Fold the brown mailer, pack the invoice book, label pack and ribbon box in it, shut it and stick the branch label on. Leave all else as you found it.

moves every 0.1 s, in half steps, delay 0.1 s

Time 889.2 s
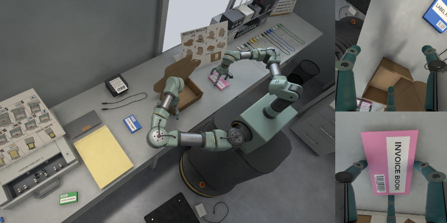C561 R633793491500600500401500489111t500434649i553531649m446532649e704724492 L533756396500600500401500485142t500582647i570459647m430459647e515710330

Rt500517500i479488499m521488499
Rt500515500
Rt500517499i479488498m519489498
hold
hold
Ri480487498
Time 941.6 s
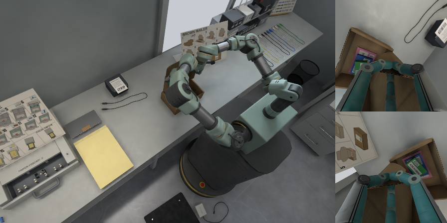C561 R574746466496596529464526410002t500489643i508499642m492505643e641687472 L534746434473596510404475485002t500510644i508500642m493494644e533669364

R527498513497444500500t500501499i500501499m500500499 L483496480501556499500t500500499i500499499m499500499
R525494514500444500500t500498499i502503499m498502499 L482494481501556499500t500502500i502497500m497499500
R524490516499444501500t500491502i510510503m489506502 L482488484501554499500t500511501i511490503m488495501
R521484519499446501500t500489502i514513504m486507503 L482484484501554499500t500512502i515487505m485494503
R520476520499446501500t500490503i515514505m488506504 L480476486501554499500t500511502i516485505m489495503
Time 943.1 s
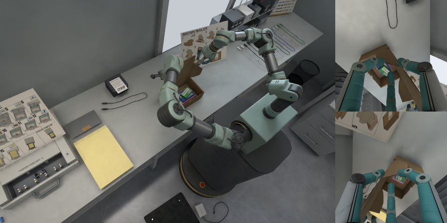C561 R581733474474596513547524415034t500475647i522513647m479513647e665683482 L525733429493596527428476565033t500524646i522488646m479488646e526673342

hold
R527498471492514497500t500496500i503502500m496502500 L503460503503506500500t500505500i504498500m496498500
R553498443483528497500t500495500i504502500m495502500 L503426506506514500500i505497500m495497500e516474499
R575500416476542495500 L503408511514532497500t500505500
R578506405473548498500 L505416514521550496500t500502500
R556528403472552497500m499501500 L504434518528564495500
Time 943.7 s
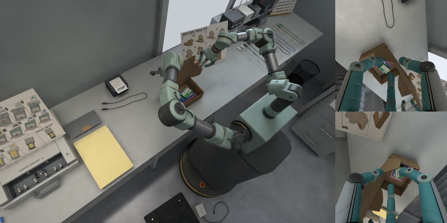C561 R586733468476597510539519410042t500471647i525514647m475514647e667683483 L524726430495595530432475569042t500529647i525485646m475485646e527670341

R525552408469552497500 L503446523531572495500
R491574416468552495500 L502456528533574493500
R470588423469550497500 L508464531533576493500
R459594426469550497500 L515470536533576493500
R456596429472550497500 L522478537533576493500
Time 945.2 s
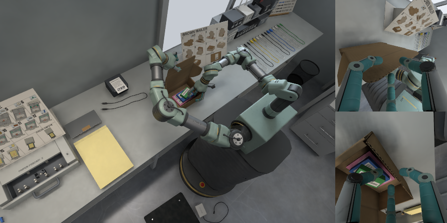C561 R579776433478596483465476409044t500470647i526515647m474515647e649722483 L538719450553572545520438576044t500530647i526485646m474485647e521689355

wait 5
R503498500
hold
hold
R507504496 L515506504t500499500i499501500m501501500
R511510492 L524514507501500501500t500493498i491505497m509505497
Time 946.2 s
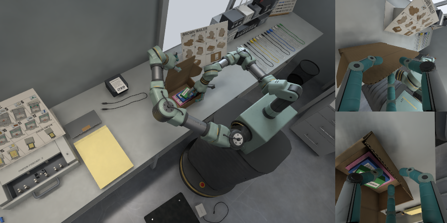C561 R579777433478596483465476409044t500470647i526515647m474515647e649722483 L538719450553572545519438576044t500530647i526485646m474485647e521689355

R514512486 L530520510t500497500i497501500m503502500e501504510
R516508485 L527520510t500492500i494504500m507504500
R514504486 L521516507t500497501i499501501m501501501
R511500489 L515510504t500496501i497502501m503502501
L511504500t500496500i497502500m504502500
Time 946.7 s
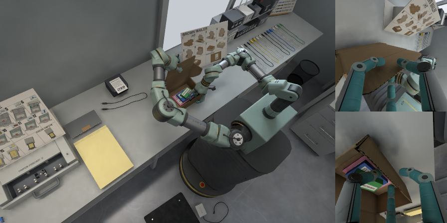C561 R580779432478596483465476409044t500470647i526515647m474515647e650724483 L542723452552572546520438576032t500524646i521488646m479488646e521690355

L510502496503500503500t500495500i496502500
L513500490515500513500t500495500i496502500m504503500
L517500483529500524500t500495500i496502500m504502500
L522502476542500535500t500495500i496502500m504502500
L524504471549500539500t500495500i496502500m504502500
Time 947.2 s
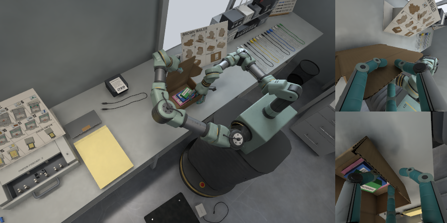C561 R581779431478596483465476409044t500470647i526515647m474515647e650724483 L543724451549572549523435572019t500517647i516491646m485491647e520690352

L523506472550502540500t500495500i496502500m504503500
L522510476550502537500t500494500i496502500m504503500
L520514480548502537500t500494499i496503500m504503500
L517518483548500537500t500493499i496503500m500500499
L516522487546500536500t500493499i496503500
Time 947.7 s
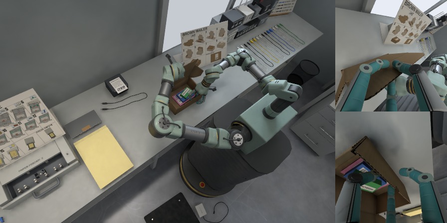C561 R581779430478596483465476409044t500470647i526515647m474515647e650724483 L546725447532563571541423549008t500511648i511494647m488494647e517694336

L511526492545500535500i495502500
L509530494542502532500i495502500
L504532499539502532500t500491495i492505495m512503495
L501534504536502529500t500480487i479512483m526510485
L496536510535500527500t500472479i470518470m536516473
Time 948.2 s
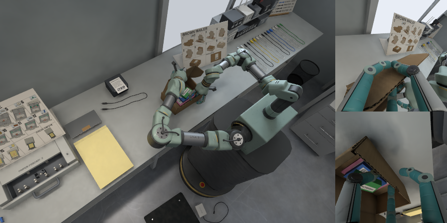C561 R581779430478596483465476409044t500470647i526515647m474515647e650724483 L548729446520546587558423527005t500507648i506496647m483495647e516700327

L491536514534500526500t500472478i470519469m535515472
L488540517532500524500t500473480i471519471m533514474
L484546521531498526500
L484550524529498524500
L483554525528498523500e504620507
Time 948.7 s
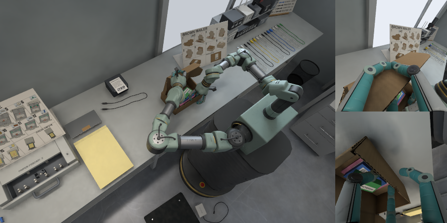C561 R581779430478596484465477409044t500470647i526515647m474515647e650724483 L547732448515527595571431509000t500506646i504497645m489500644e515713326

L484554524527498522500e513636507
L487552521524498519500e520640506
L488548517520498517500e524630505
L491542511e521596505
L496534507t500476485i472513478m526512480e514558503
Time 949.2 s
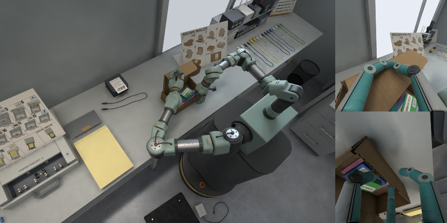C561 R581779430478596483465477409044t500470647i526515647m474515647e650724483 L544737451512509599581442495000t500506646i507500645m490497645e516736326

L501522499492498494500t500490495i488505493m511505494
L509508492482498487500t500501500i500499500m499500500
L516496482473498481500t500501500i501498500m498500500e492464497
L522482476472498483500t500498499i498499500m500501499e490458496
L524474473475498483500t500499499i498498500m499501499e492460497
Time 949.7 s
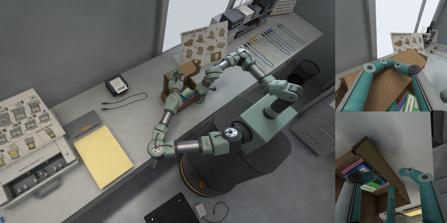C561 R581779430478596483465476409044t500470647i526515647m474515647e650724483 L544738451512510599581441497005t500509648i510501646m489496646e518740326

L526472472478500486500t500500498i500497499m498499499e492460494
L523472469480500486500t500513498i509492500m489493500
L520470466480500486500t500507499i502496500m495495501
L516466462480500486500t500515499i508492501m491493501
L512464455480500486500t500510500m496496501
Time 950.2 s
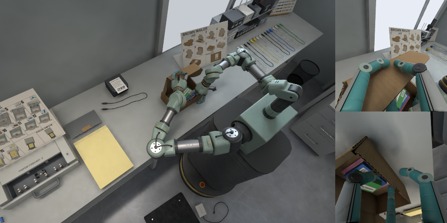C561 R581779430478596483465476409044t500470647i526515647m474515647e650724483 L548734446513522597575434505014t500515646i513496645m484493645e516733324

L504462443482500487500t500513500i511492501m490493501
L499462434485500490500t500506501m494496501
L498470443490500493500t500502501m497497500
Li503498500
L502490484
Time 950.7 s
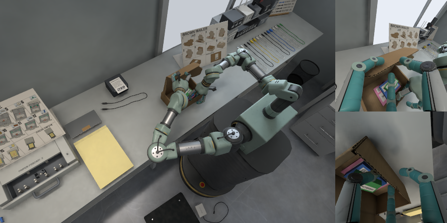C561 R581779430478596483465476409044t500470647i526515647m474515647e650724483 L548727435515532594569429514041t500530646i524487647m474486647e516724315

hold
L503496500
hold
R504494499 L503494494500500500500t500503500i503498500m497499500
R504470499 L495486460497498494500t500512500i510494500m490494500
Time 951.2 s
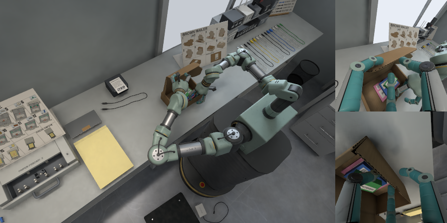C561 R581779431478596483465476409044t500470647i526515647m474515647e650724483 L548727433515533593568428514041t500529647i525486647m475485646e517723313

R504440501497502500500t500497500i502502500m498501500 L484478421492494483500t500520500i517490500m483490500
R515418513496506501500t500489500i510506500m490506500 L472480399482484453500t500525500i522487500m478487500
R529414527489514503500t500481500i517510500m483510500 L465488401471474422500t500521500i519489500m481489500
R550426546484522504500t500475500i522513500m478513500 L460500413462466398500
R561442563479530504500t500479500i519511500m482511500 L457508424456462383500
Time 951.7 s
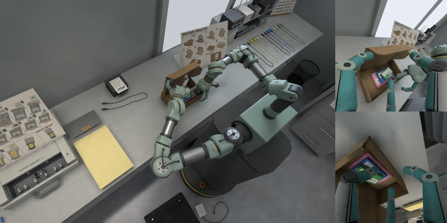C561 R583768432477596482462474411069t500457647i537521647m463521647e652719484 L543724419516537591547416526096t500557647i548473647m452472647e521719300

R571454573477534505500m488507499 L456512429455462379500
R574460573474536505500 L456512429455460376500
R574462573476536507500 L454514433455460376500
R575462572476536507500 L453512446454458378500
R574462573474536505500 L452514468451454383500
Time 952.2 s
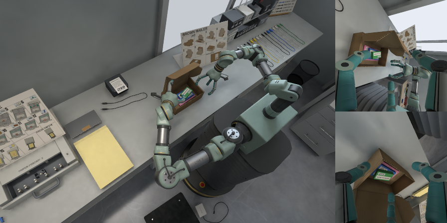C561 R596759445468591473445460427104t500440647i552530647m448530647e673720491 L535728405527547584468422554103t500560647i551471647m449470646e526716288

R571462576474536505500 L451514492445448389500
R555460583472536505500 L450516521436444394500
R537456587470538504500e568508498 L446516542432442399500e455508591
R507454588467536504500e545506498 L444518557429442399500
R482454587469536502500 L443518564428440400500
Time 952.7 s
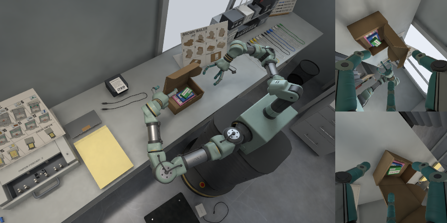C561 R606752460458585467432447450104t500440647i552530647m448530646e695723493 L525731406536554576414488549103t500560647i551471647m449470646e524718294

R463456586469534502500 L443518567428440400500
R452458583469532502500 L445518567426440401500
R448458581467530501500 L451518567428440400500
R447456580467530501500 L459516567426440401500
R438458571466532502500 L476514568425436406500
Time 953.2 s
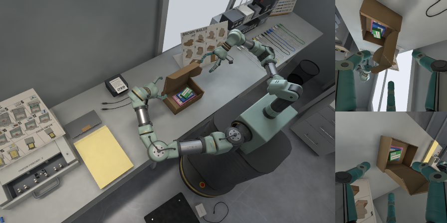C561 R598744476450576459425438478104t500440647i552530647m448530646e695723493 L514735418548560564420560503103t500560647i551471647m449470646e516717316

R431462556465534501500 L498510566419436411500
R422472523462534501500 L523504564415434415500
R417480492462532498500 L543500561412436421500
R425490472466528500500 L549498553420442432500
R438494465475522500500 L547496543434452447500
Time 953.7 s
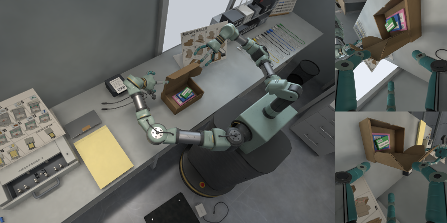C561 R584738483441566454423437509104t500440647i552530647m448530646e684724492 L515737430558561554475576440103t500560647i551471647m449470646e514715336

R461496474483514500500 L532498527457468464500
L522496514
hold
hold
hold
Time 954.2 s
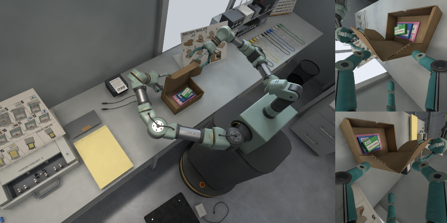C561 R577738479438562452424439521104t500440647i552530647m448530646e678727491 L520737435561562549501562421103t500560647i551471647m449470646e515713343

hold
R497498494496500499500 L510498504496500499500
R492498491494500497500 L515498510493498496500
R487498487 L521496510
R487498484497500497500 L524496510
R490498476 L530498505499500499500
R491498467 L537498503
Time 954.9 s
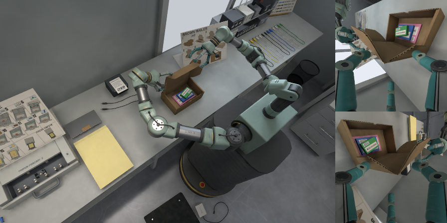C561 R575738478438561451423440522104t500440647i552530647m448530646e676727491 L522737436562562548503559419103t500560647i551471647m449470646e515713344

R491498462501498501500 L542500503501502501500
R486498457 L547498505
R484500460503496503500 L547500508504504501500
R481502460503496503500 L545500512506504503500
R482504464504494504500t500501499 L541504510506506503500t500499499
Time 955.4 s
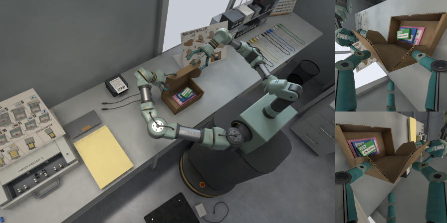C561 R572738472439562450423440521105t500439647i552530647m448530646e673727491 L529738437562562548502559420103t500561647i551471647m449470646e515714343

R485508467507492507500 L537508509508506506500
R493512473511488509500 L531512503511510509500
R499516476515486513500 L525516498517514512500
R503520480517484514500 L523520495518518513500
R504524482517484514500t500501501 L521524493517518514500t500499501
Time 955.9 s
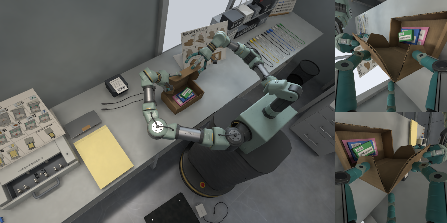C561 R570740466439562450424436513104t500440646i552530647m448530646e671729490 L535739439562562548495564423103t500560646i551470647m449470646e515716343

R506524480523482509500 L523524492512518519500i501500499
R507524476525482503500 L524524490508518526500
R512522472527482502500i499499499 L527522485507518527500
R515524469524482505500 L527522479510518524500
R522526468521482507500 L527526474512518519500
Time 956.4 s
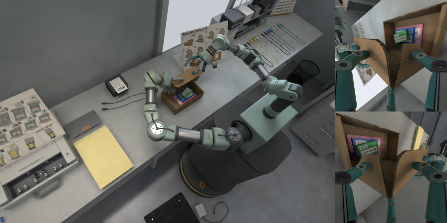C561 R571744462442565452427432496105t500440647i553531647m448530646e671730490 L539744437560566545478568430104t500560647i553469646m449470646e514717341

R524532468518480510500 L529532469515520516500
R526534466520478514500 L529534469518522516500i499501501
R526538466521474516500i499498501 L527536468520526517500
R526538469520472514500i498497501 L524536471517528514500i498503501
R526538475513470510500t500499500i500498501m498501500 L520538472513528510500t500501500i500502501m498499500
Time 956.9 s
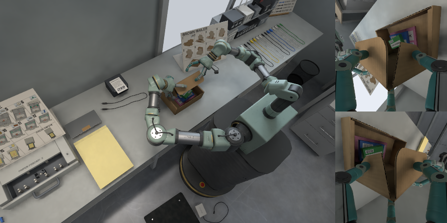C561 R575750456443568454434429477106t500440647i553532646m448530646e674733490 L544750432558568544461571441105t500560647i554468646m449470646e514720336

R528542486500478508500i499497501 L510542470507522499500t500502500
R534546495490486510500t500498500 L502546467507514487500m498499500
R533546499484492515500 L496546470512510480500
R528540498486492520500 L498540475516508482500i498503500
R517528497490494518500 L502526484514506486500
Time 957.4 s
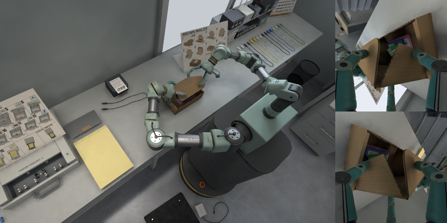C561 R580758453445565447442425468109t500438647i555532647m446531646e680739489 L546758426564565540455575452108t500562647i555468647m447469647e515725332

Ri497496501 L503514492
Rt500498500 Li497503500
Rt500496500 Lt500504500
R500504497t500495500i497496500
Rt500494500 Lt500506500
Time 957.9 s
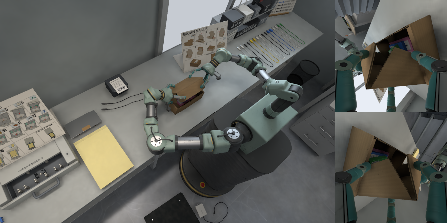C561 R582761453442558443449420469106t500442647i554532647m446531646e684745488 L545761424569559543458580458105t500558646i554469647m447469647e515728329

Rt500493500 Lt500507500
Ri497497500
R499506496500500497500t500492500 L506506503497500500500t500508500
R490510493507500482500t500491500 L511510509483502511500t500509500
R483516488516500462500 L517516517467502524500t500510500
R476520484526500449500t500490499 L524520522458500538500i498501501
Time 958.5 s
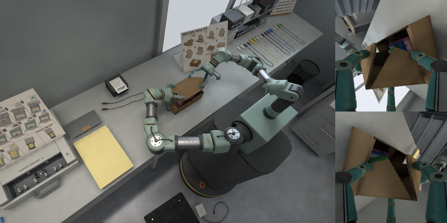C561 R582761453443560444448421468105t500442647i554530647m446531646e683744488 L545761424568560542457579456104t500558647i554470646m447469647e515728330

R476524481532502447500t500489499 L525524523457498545500t500512500
R478526483536506451500t500488499i497499500 L524528519461494546500
R483528486537510458500t500487499i497500500 L521528516468492545500t500513499i498500500
R487526487537510467500t500486498 L518528510478492544500t500514498
R493526487539506474500t500485498i497501500 L517526506485496542500i498499500
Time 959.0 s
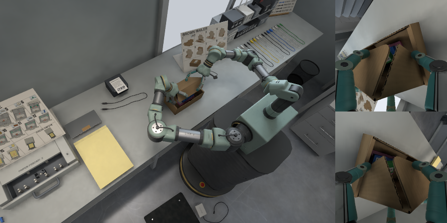C561 R578765450465584458427447456105t500442647i554528646m445532646e666729489 L548764427549584524440552439105t500558648i554470647m446468646e515719343

R497526486541502479500i497502501m502498501 L516528502492500544500t500515498
R499526484543500484500t500485499 L518528499497502545500i498498500m502502501
R502526484544496488500i498503501m503498501 L520520497499506545500t500497500
R504524487543492492500t500485498 L521516499501508544500t500491501i497498500m504504502
R504516490530492496500t500496499i497502500m504499501 L517512500500508531500t500490501m504504502
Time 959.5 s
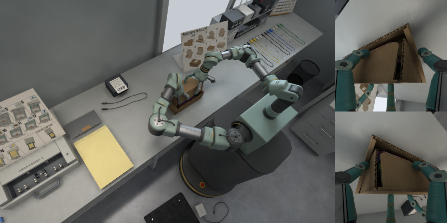C561 R577768448477596483421471446113t500432646i554530647m444531646e655718486 L550769427522595520428530437117t500572646i554470647m444467646e515713349

Rt500509501i495499500m506497501 L511506500500504520500t500495501i496500500m505502501
Rt500516502i491495500m510496501 Lt500491501i491504500m511503501
R501502496503500497500t500515501i492495500
Lt500492501i492504501
hold
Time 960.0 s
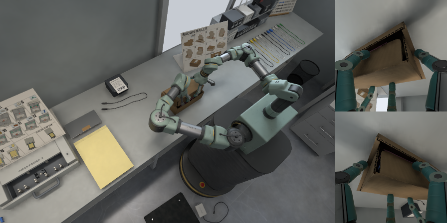C561 R577770448478597496422480440109t500435646i552530647m445530646e652715484 L551770427509597520423520439108t500565646i552470647m444472646e516711352

Rt500506501
R503502497497500497500m509497501 L507502499496502499500
R506502497494498491500t500503501i498499501m507498501 L509500497489502497500t500495500i498501500m507501501
R507500496492498483500t500499500i502502500m502501501 L510500496482502496500t500498500i502499500m503498501
R507498496486498472500t500497500i505503500m500502501 L510498496469502494500t500501500i505497499m500497500
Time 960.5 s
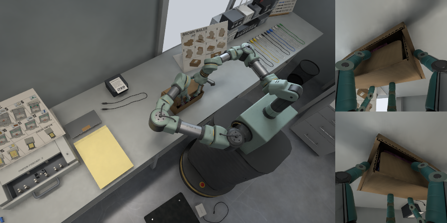C561 R577770448479598496422481440105t500439647i550529647m445530646e651714484 L551770427509598520423519439107t500564647i550471647m445472646e516710353

R507494496482498464500i504504499m500502500 L509496497462504492500i504496499
R503494497481496460500t500497500m501502500 L506494500456504492500i502497499m502496500
R501494499482496462500t500499500 L504494501458506491500i500498500
R500498497485494467500m503501501 L504496501465504492500m505496501
R501502496488496476500 L506500500472504494500i498499501
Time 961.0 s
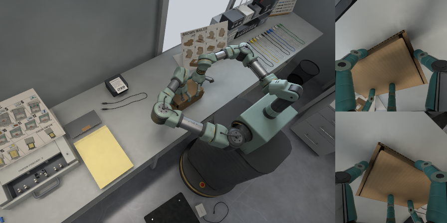C561 R578769447499599487420491440115t500436647i558533646m442532646e645711480 L552770426513599498423509437115t500564647i558468646m441469646e519706362

R503506494m504501501 L507504499i498500501m506498502
R506508494494498491500 L507508496i499501500
R506510494m505500501 L506510494
R506508497
Ri499499500m505499501 L503510497m503502500
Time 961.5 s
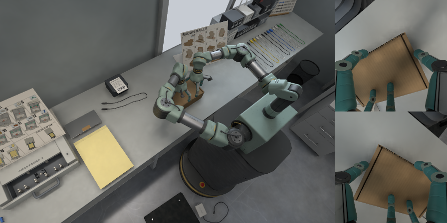C561 R579770447508598482421495439114t500436647i556533646m443533646e641710478 L552770426515598487422504438113t500564647i556468647m445466647e521705367

L503508497
R503508497499500496500m506498501
L503506497494500500500m503503501
Rm506498502
Rm506498502
Rm506497502 Lm503504502
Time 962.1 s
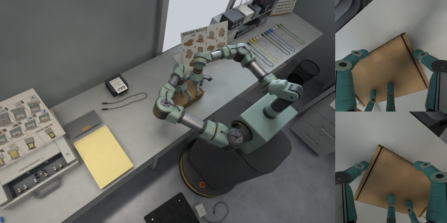C561 R578770447508598482421495439113t500436647i555532646m443533646e641711478 L553770426515598488422504438113t500564647i556468646m445466646e521706367

hold
R506504497t500503500i495497501m507496501 L501500496t500496500i496502500m506505501
R506490497t500511500i489493501m512493501 L493466496496504501500t500488500i489506500m511508500
R506474497t500511500i489493500m511493500 L482428496498510507500i489506500m510507500
R506458497t500509500i490494500m511493500 L460416497507528518500i489506500m510507500
R507446502i490494500m510494500 L442426495515544530500t500496500i489506500m510506500
R513446507499502501500t500503500i489494500m510494500 L425454492519560540500t500497500i490506500m510506500
